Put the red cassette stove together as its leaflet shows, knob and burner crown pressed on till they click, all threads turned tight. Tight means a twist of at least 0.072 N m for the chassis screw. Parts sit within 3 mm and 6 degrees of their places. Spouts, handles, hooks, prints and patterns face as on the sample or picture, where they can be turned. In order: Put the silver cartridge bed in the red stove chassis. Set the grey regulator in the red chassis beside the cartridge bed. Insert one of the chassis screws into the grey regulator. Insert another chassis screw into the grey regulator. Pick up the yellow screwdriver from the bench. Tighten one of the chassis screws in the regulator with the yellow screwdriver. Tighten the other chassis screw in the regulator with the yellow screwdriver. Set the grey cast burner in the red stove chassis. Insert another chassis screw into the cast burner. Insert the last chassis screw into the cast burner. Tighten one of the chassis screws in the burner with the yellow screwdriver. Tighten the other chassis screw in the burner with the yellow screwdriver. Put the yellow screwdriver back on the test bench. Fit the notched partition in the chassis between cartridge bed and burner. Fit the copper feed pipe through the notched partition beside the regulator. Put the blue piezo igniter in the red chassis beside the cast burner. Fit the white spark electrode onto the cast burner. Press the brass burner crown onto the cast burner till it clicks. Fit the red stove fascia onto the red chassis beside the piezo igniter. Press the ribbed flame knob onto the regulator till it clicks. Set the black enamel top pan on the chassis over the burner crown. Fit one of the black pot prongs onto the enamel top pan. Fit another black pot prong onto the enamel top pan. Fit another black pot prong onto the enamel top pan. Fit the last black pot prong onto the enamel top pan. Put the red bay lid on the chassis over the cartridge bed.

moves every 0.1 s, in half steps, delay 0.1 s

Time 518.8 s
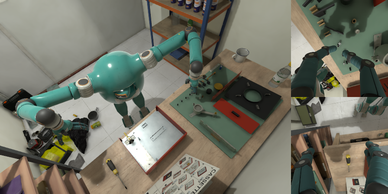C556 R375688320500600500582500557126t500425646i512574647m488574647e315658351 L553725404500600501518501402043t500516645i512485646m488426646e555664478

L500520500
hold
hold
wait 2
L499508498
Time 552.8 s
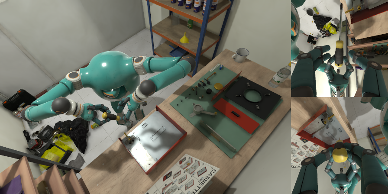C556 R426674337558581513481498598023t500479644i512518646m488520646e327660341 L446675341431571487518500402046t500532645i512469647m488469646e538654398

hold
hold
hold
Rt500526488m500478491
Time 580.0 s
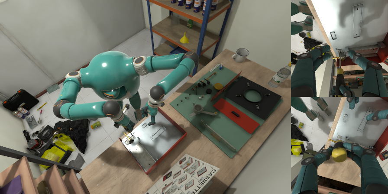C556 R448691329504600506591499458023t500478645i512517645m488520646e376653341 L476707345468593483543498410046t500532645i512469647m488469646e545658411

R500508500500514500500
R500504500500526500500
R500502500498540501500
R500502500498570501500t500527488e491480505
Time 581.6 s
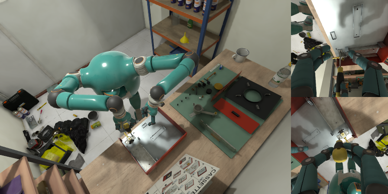C556 R448692329499600494400499505022t500479644i512517645m488520646e377637349 L476707345468593483543498410046t500532645i512469647m488469646e545658411

R500502500498616501500
R499502498498614501500
R497502499498616501500e519484519
R498502501498616501500
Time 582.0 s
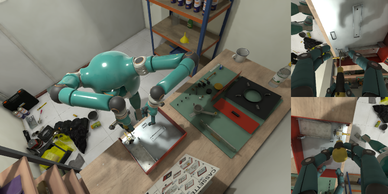C556 R448692329494600496440500580022t500479644i512517645m488520646e381633353 L476707345468593483543498410046t500532645i512469647m488469646e545658411

R498502501498614501500
R498502501500616500500
R500502500500616500500e512486517
R500502500498616501500
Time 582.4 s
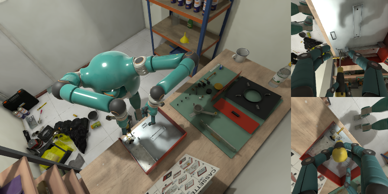C556 R448692329494600503523499597022t500479644i512517645m488520646e384631357 L476707345468593483543498410046t500532645i512469647m488469646e545658411

R500502500498608501500
R498502501500566500500
R500502500500524500500
hold
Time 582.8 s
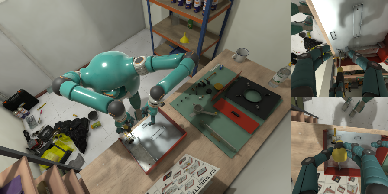C556 R448692329496600505568498573022t500479644i512517645m488519646e384629359 L476707345468593483543498410046t500532645i512469647m488469646e545658411

hold
hold
R498498501501490502500
R498494501501484502500
R499490498500482500500t500532484i500473486m500475489
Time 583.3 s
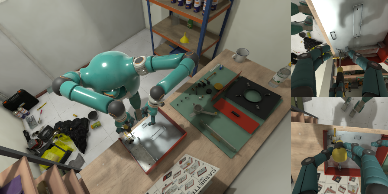C556 R448692329496600506567499575022t500479644i512517645m488519646e385629359 L476707345468593483543498410046t500532645i512469647m488469646e545658411

R501488497500474500500t500526488i500477489m500479491
R500492500500444500500t500526489i500477490m500480492
R501496502500412500500
R502498499502396499500t500528487i500476489m500478491
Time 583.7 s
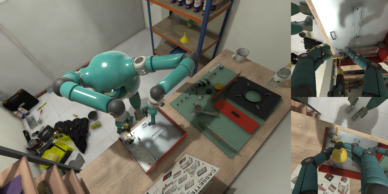C556 R448690329494600503537499593023t500478645i512517646m488520646e384630357 L476707345468593483543498410046t500532645i512469647m488469646e545658411

R502500499503392501500t500532484i500473487m500475489e497510490
R502500499502392499500t500535481i500471485m500472487
R500498500502392499500t500537479i500469483m500471486
R499498498502394499500
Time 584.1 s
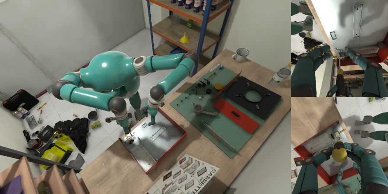C556 R448690329494600498458499591022t500478645i512517645m488519646e382633354 L476707345468593483543498410046t500532645i512469647m488469646e545658411

R500500500500392500500i500469484
R503500501500392500500
R503500501502392499500e483510487
R500500500502394499500
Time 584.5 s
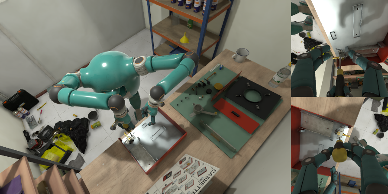C556 R448690329496600494409499541022t500479645i512517645m488519646e379635351 L476707345468593483543498410046t500532645i512469647m488469646e545658411

R500498500502394499500
R500500500503394501500
R500500500500392500500
R501500502500392500500
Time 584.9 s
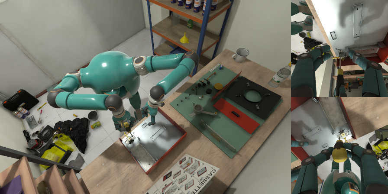C556 R448690329502600494412499453022t500479645i512517645m488519646e375640346 L476707345468593483543498410046t500532645i512469647m488469646e545658411

R501498502502394499500e491520486
R501500502502392499500
R500500500502392499500
R500500500500392500500
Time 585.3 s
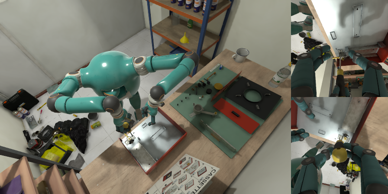C556 R448690329507600497474499403022t500479645i512517645m488519646e373645343 L476707345468593483543498410046t500532645i512469647m488469646e545658411

R500500500500392500500
R498500501500392500500e508516493
R499500503502392499500
R498500501503392501500
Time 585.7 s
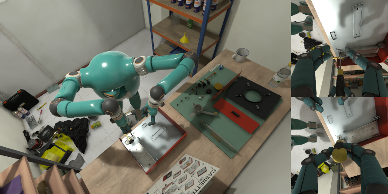C556 R448690329507600502552499415022t500479645i512517645m488519646e374650341 L476707345468593483543498410046t500532645i512469647m488469646e545658411

R500500500500400500500
R500500500500438500500
R500500500500478500500
Rt500534482i500471485m500472487
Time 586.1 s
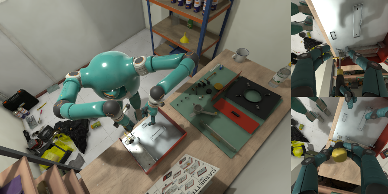C556 R448690329504600506591499458022t500479645i512517645m488519646e376653341 L476707345468593483543498410046t500532645i512469647m488469646e545658411

Rt500529486i500475488m500477490
Rt500526489i500478490m500479492
R500498500
hold
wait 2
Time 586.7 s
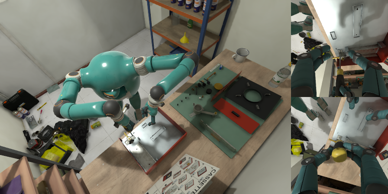C556 R448690329504600506591499458023t500478645i512517645m488519646e377653341 L476707345468593483543498410046t500532645i512469647m488469646e545658411

R500500500498500501500
hold
hold
R500504500
R500510500500502500500
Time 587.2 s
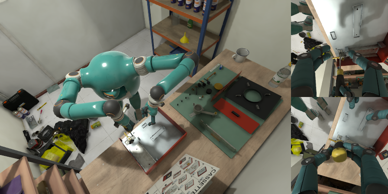C556 R448690329504600505591499458023t500478645i512517645m488519646e377652341 L476707345468593483543498410046t500532645i512469647m488469646e545658411

R499510498500506500500
R499508498500512500500
R502504499500524500500
R502502499500542500500
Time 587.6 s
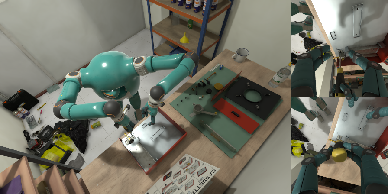C556 R448692329504600505587499452023t500478645i512517645m488519646e376653340 L476707345468593483543498410046t500532645i512469647m488469646e545658411

R502500499498572501500e491484505
R500500500498600501500
R502500499499612498500t500529487i500476489m500478491
R502500499497616499500t500532484i500474487m500475489e493472511
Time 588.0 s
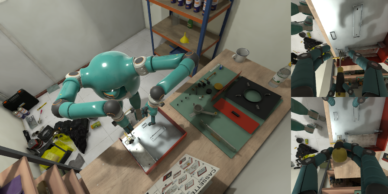C556 R448692329505600502554499416023t500478645i512517645m488520646e375651341 L476707345468593483543498410046t500532645i512469647m488469646e545658411

R501500497498616501500t500535481i500471485m500472487
R501500497500616500500t500537479i500470484m500471486
R501500497498616501500
R499500498498616501500e506472517
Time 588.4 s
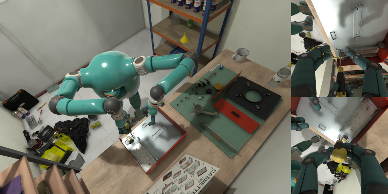C556 R449692328505600497459499409022t500479645i512517645m488520646e375644344 L476707345468593483543498410046t500532645i512469647m488469646e545658411

R499500498498614501500
R499500496498616501500
R499500496498616501500
R497500499498616501500e514478518
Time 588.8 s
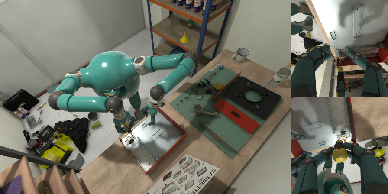C556 R448692328500600494404499472022t500479644i512517645m488520646e377640348 L476707345468593483543498410046t500532645i512469647m488469646e545658411

R498500501498616501500
R497500499498616501500
R496500499498614501500
R496500501498614501500e515480520
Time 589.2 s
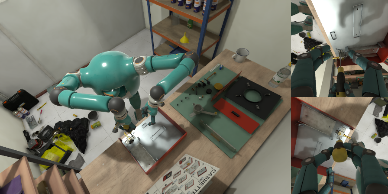C556 R448692328496600496417499556022t500479644i512517645m488520646e380636351 L476707345468593483543498410046t500532645i512469647m488469646e545658411

R498500501498616501500
R499500503498616501500
R499500503498616501500
R498502501498616501500
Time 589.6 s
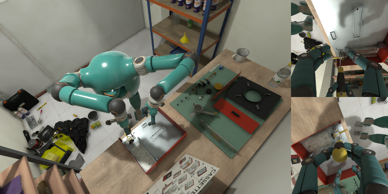C556 R447692328494600501490499599022t500479644i512517645m488520646e382632355 L476707345468593483543498410046t500532645i512469647m488469646e545658411

R498502501498616501500
R499502503498606501500e507482516
R500500500499566503500
R500500500499524503500t500534482i500471486m500472488
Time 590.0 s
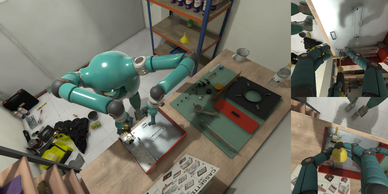C556 R447692329497600505565498576022t500479644i512517645m488519646e384629358 L476706345468593483543498410046t500532645i512469647m488469646e545658411

Rt500529486i500475488m500477490
R498502501500500500500t500526489i500478490m500480492
hold
Rt500528487i500476489m500478491
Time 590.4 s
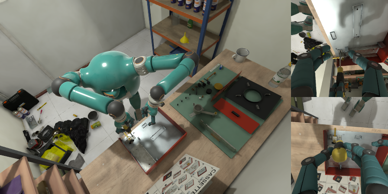C556 R447692329497600505568498573022t500478645i512517645m488519646e383629358 L476707345468593483543498410046t500532645i512469647m488469646e545658411

R500502500500506500500t500534482i500472486m500474488
R502502499498542501500t500537479i500470484m500471486
R500502500498582501500e497494503
R501502502498600501500
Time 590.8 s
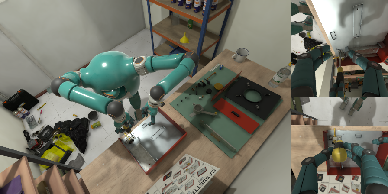C556 R448692329498600505583499556022t500478645i512517645m488519646e383628359 L476707345468593483543498410046t500532645i512469647m488469646e545658411

R501502502498596501500t500533483i500473487m500474489
R500502500498560501500t500536479i500470484m500471486
R500502500500522500500
Rt500533483i500473487m500474489
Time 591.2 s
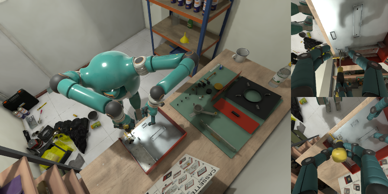C556 R448692329501600506600498504022t500478645i512517645m488519646e383626361 L476707345468593483543498410046t500532645i512469647m488469646e545658411

Rt500536480i500470485m500471487
hold
hold
R500498500501492502500
R500492500501484502500
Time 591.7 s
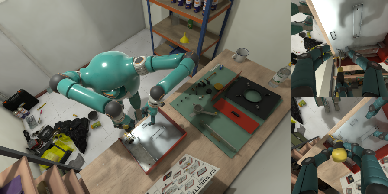C556 R448692329502600506600498504022t500479645i512517645m488519646e383626361 L476707345468593483543498410046t500532645i512469647m488469646e545658411

R500488500500480500500t500532484i500474487m500475489
R499488498500474500500t500527488i500478490m500479492
R499490498500444500500t500526488m500480492
R499496498502410499500
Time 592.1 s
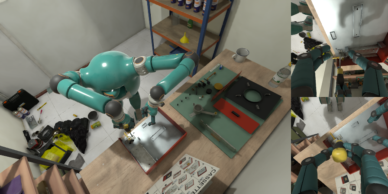C556 R448690329500600506597499524022t500478645i512517645m488519646e383627359 L476707345468593483543498410046t500532645i512469647m488469646e545658411

R499498498502396499500t500528487i500477490m500478491
R499498498502394499500t500532484i500474487m500475489
R500498500502394499500t500535481i500471485m500472487
R501500497500392500500t500537479i500470484m500471486
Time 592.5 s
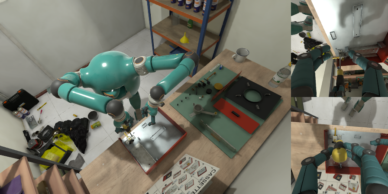C556 R447690328496600504553498585022t500478645i512517645m488519646e382632355 L476707345468593483543498410046t500532645i512469647m488469646e545658411

R501500497500392500500e501510491
R502500499503392501500
R502500499503394501500
R502500499502392499500
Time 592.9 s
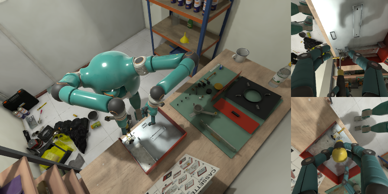C556 R448690328494600500474498597022t500479645i512517645m488519646e382635353 L476707345468593483543498410046t500532645i512469647m488469646e545658411

R502500499502392499500
R502500499500392500500
R502498499502394499500
R503498501502394499500e484508490
